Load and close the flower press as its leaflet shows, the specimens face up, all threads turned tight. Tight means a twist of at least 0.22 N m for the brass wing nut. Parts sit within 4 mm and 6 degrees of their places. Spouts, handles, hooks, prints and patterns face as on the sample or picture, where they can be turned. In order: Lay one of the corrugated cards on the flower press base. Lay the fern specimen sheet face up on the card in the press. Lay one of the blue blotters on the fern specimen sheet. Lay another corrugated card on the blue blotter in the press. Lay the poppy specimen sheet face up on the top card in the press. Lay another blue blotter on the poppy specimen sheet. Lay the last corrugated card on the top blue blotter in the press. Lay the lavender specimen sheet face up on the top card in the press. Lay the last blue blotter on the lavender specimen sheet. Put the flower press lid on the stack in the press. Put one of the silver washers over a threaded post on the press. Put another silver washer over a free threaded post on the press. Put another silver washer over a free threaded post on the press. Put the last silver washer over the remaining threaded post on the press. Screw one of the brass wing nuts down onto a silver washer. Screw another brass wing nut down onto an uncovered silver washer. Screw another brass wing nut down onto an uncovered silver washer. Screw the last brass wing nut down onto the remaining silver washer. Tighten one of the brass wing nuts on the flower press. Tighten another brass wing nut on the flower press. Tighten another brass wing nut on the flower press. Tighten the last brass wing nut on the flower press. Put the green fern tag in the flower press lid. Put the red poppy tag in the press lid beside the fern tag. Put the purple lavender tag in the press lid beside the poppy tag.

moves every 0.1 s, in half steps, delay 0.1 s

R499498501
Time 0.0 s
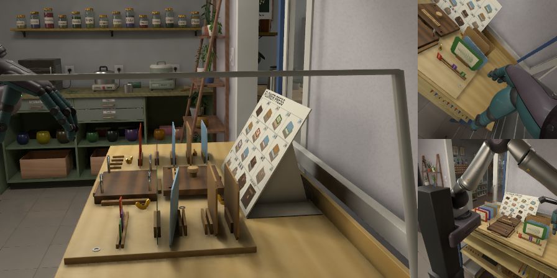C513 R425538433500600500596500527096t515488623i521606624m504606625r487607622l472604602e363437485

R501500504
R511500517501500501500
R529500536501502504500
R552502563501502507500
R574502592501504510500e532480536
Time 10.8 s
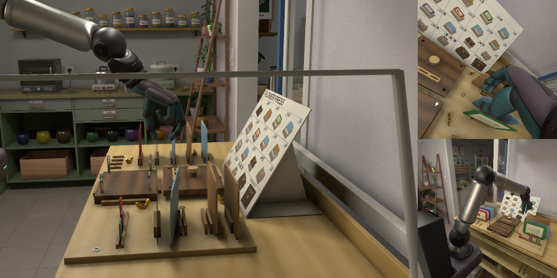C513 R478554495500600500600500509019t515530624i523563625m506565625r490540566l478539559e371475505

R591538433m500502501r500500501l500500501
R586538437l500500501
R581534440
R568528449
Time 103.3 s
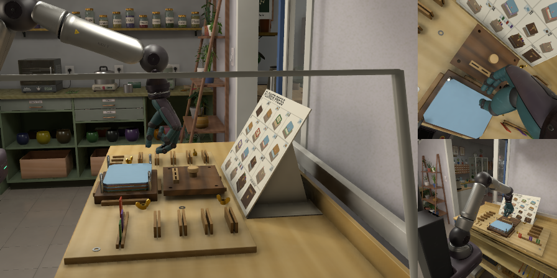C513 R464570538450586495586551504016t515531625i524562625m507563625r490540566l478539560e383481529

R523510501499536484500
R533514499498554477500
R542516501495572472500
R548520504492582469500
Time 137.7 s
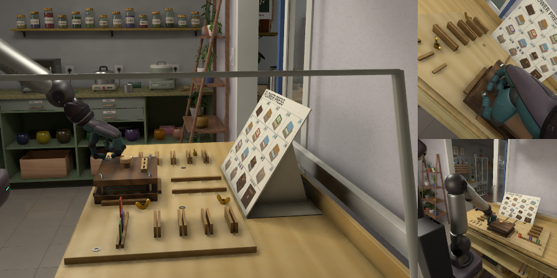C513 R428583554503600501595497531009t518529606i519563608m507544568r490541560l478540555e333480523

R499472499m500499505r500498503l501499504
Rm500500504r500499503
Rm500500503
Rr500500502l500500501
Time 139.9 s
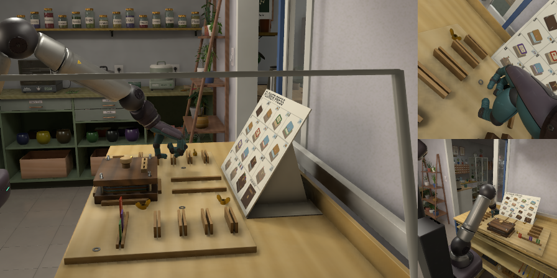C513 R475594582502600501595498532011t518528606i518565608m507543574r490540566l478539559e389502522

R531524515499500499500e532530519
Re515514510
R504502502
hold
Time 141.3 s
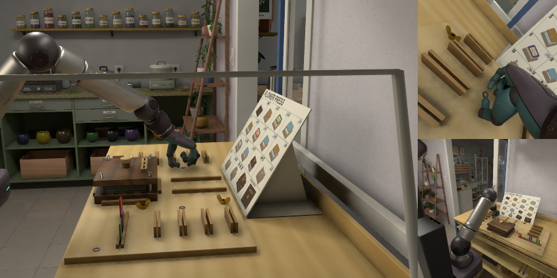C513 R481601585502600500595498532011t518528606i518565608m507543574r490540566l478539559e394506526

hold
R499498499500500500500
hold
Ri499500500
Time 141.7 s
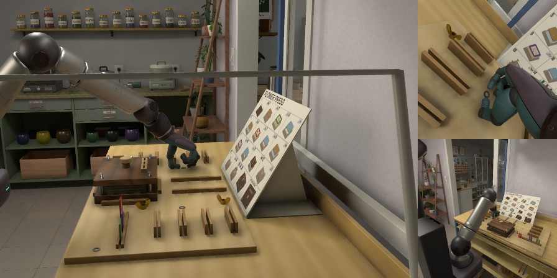C513 R481602585503600500595497532011t517528606i518565608m507543574r490540566l478539559e394506526

Rt500500501
R497498497
hold
Rt500502500i500498500
Rt500505500i501495500
hold
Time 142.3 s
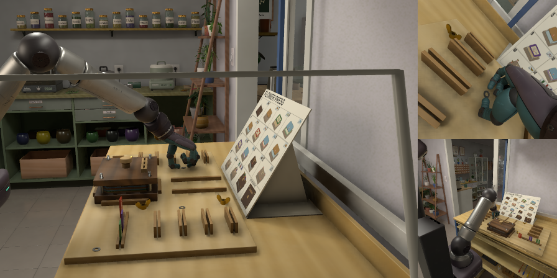C513 R481602585502600500595498532008t518530606i518563608m507543574r490540566l478539559e394506526

Ri501495500
Ri500495500
Rt500501500i500495500
Rt500499499i500499499
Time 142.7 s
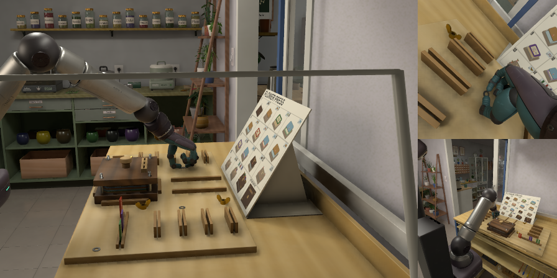C513 R481602585502600500595498532003t518533607i518559608m507543574r490540566l478539559e394506526

Rt500502498i500498498m500500498r500501498l500501498
Rm500500497r500500497l501500497
R499500499t501504499i501496499m500500497r500500497l501501497
Rm500500497r500500497l501501498
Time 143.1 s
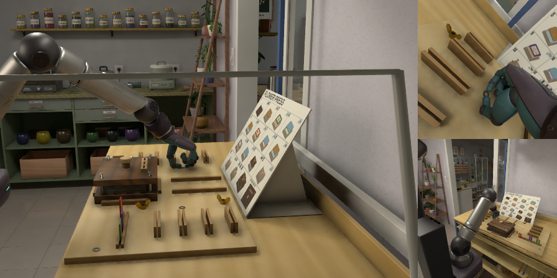C513 R481602585502600500595498532003t518533606i518559608m507543571r490540563l479539557e394506526

R499502499m500500497r500500497l500500498
Rt500503498m500500497r500500497l500500498
R497502500
Rm500500497r500501498l500501498
hold
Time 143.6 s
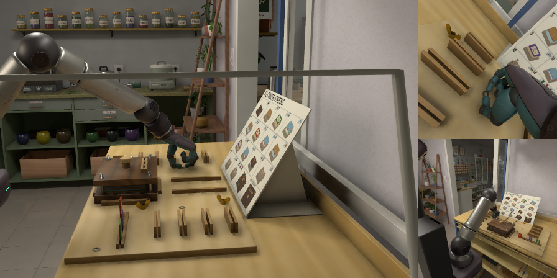C513 R481602585503600500595497532003t518533606i519559608m507543568r490540560l479540554e394506526

hold
R496494498m500501498r500501499l500501499
R493484493
R483462483
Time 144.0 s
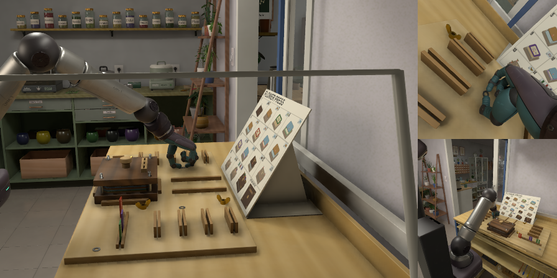C513 R481602585502600500595498532003t518533606i519559608m507544565r490541558l478541553e393506526

R472438468
R456420448
R441410429
R426416413
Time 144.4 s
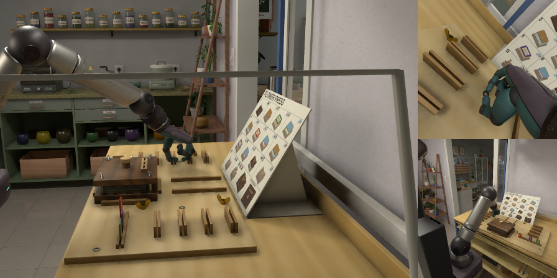C513 R476592580503600500595497532003t518533606i519559609m507544564r490542558l478542552e385498519

R416430403
R417454405501500501500
R427476415
R445494436
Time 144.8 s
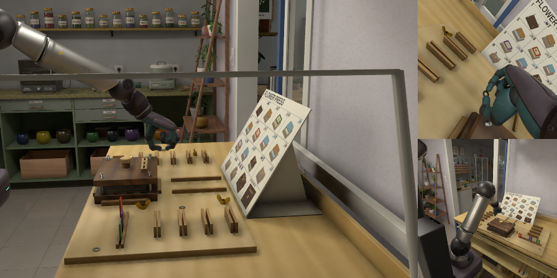C513 R464581564503600501595497531003t518533606i519559609m507544564r490542558l478542552e368489510

R463502458
R479502478500500500500t500503499i501495497r499501499
hold
hold
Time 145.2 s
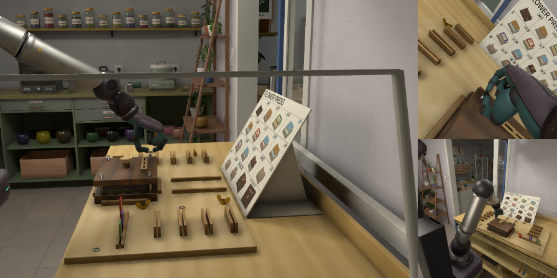C513 R458581558503600501595497531003t518533606i519559608m507544564r490542558l478542552e363488508

hold
hold
R499502499
R499504499
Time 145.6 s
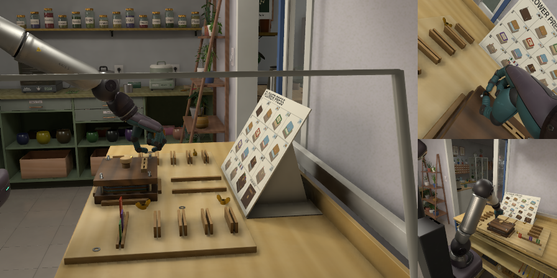C513 R458581557503600501595497531003t518533607i519558608m507544564r490542557l478542552e363488508

R499508499
R499510499e510506493
R499512499e510506493
R499512499e510504496
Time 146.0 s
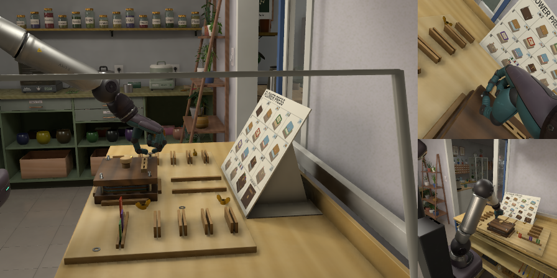C513 R458583557503600501595497531003t518533607i519558608m507544564r490542557l478542552e364488508

R499512499e508502500
R499512499e508502503
R497512500
R499512499
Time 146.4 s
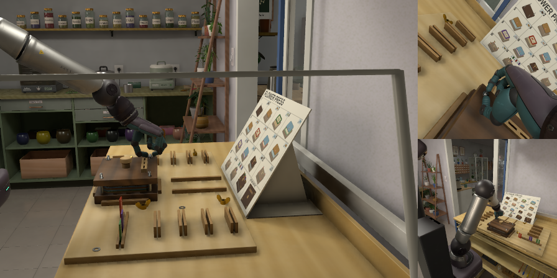C513 R458585557503600501595497531003t518533607i519558608m507544564r490542557l478542552e366488508

R499508499
R499498499
hold
hold
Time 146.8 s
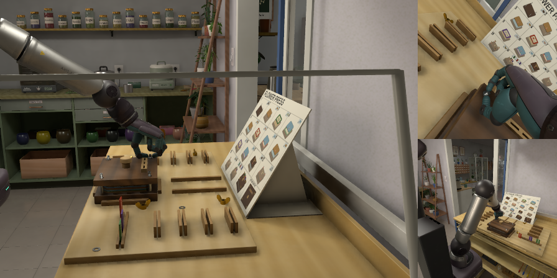C513 R458586557503600501595497531003t518533607i519559608m507544564r490542557l478542552e366489508

hold
hold
hold
R497498497t500502499i500496498
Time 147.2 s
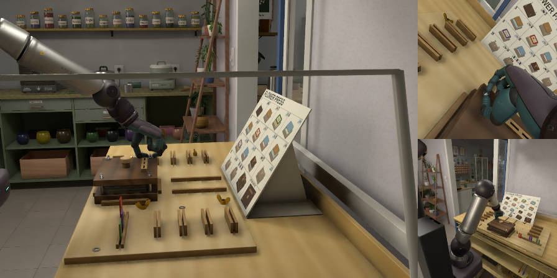C513 R458585557503600501595497531003t518533607i519558608m507544564r490542557l478542552e366489508

R497496497t500501499i500498499
R497492497t500499500i500501500
R499484499t500497500i500503500
R499474499t500495500i500505500
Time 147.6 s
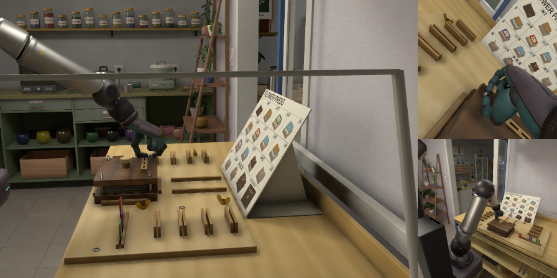C513 R458585557503600501595497531005t518532607i519559608m507544564r490542557l478542552e365488508

R499466499i499506500m500499504r500498502l500499502
R497472500m500500506r500498504l501498505
R497482500m500499507r501498504
Rm500500506r501498503l500500503
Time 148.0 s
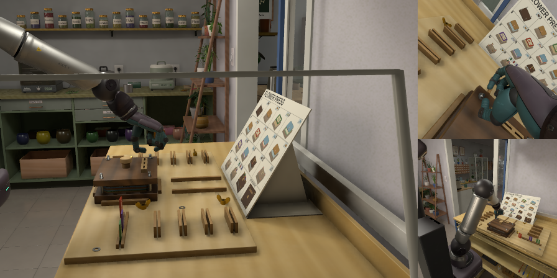C513 R458580557503600501595497531011t518528607i518565608m507544570r490540561l479540556e363488507

Rr500499503l500500502
R499498499l500500502
hold
R502498490m499500501r500501502
R506496478l501499501
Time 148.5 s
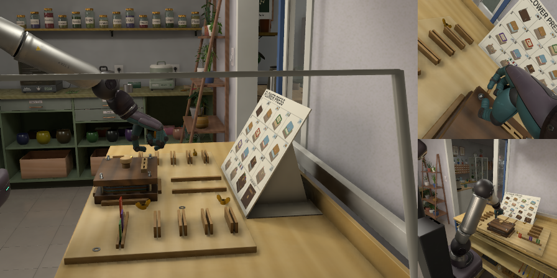C513 R458580557503600501595497531011t518528607i518565608m507544573r490539564l478540559e363488507

R520494451
R533492416
R548494382
R560496357
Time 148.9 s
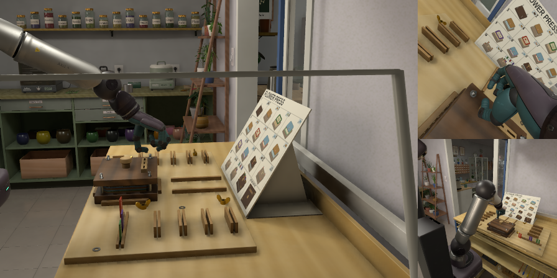C513 R462579549503600501595497531011t518528607i518566608m506543574r490540566l479539560e364490500

R564500344e525554396
R566508340
R564526344
R560550354
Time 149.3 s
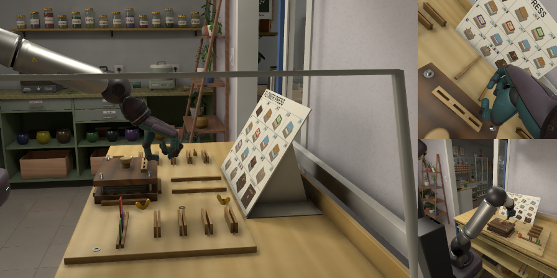C513 R473580524502600501595497531011t518528607i518566608m506543574r490540566l479539560e369499484

R552574375
R541588398
R529584426
R518564452
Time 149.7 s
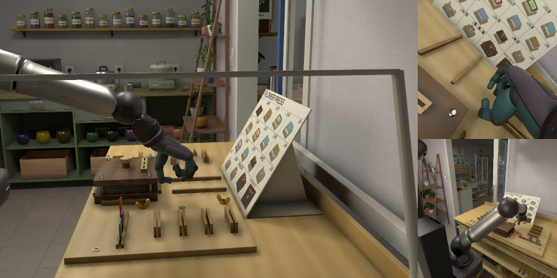C513 R482592504502600501595497532011t518528607i518566608m506543574r490540566l479539560e375511473

R509538475
hold
R500506497
hold
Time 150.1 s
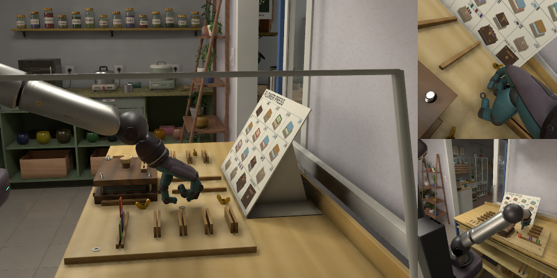C513 R484598500503600501595497531011t518528607i518566608m506543574r490540566l479539560e377515471

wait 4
R497498503
hold
hold
hold
